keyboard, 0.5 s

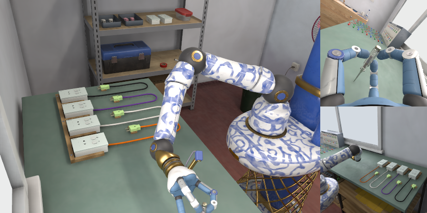R 132 575 421, 39 -2 -92, -92 0 -39, 17, tips 0 -18 133, 13 8 131, -13 8 131. Base. Camera 686, 3 54 84, 100 -5 0

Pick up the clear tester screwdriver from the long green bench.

> d3 f8 w5 i15 j8 x1 middle -1 1 1
